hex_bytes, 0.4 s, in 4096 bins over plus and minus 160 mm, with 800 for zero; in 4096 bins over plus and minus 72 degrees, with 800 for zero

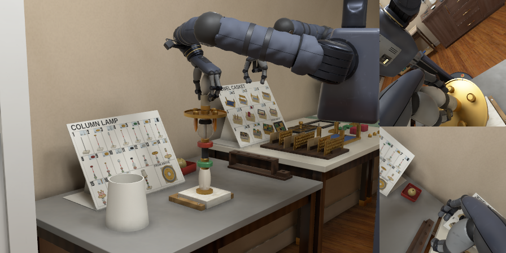R 252 173 1867, 0 100 0, -77 0 64, 44, tips 15 18 125, 24 77 126, 7 77 126, -10 40 66, -22 39 59. L 54 202 1598, 0 100 0, -78 0 62, 29, tips 14 -24 125, 24 -69 126, 6 -68 125, -10 -42 56, -22 -42 51. Base. Camera 560, 0 19 98, 100 0 0

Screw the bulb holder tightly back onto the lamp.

8008008008008008008AD8008008008008008008008008008008008008008008007FE7F78017FC809344A3F8098197FF8008008008007E77FE80781B84C801816854800800800
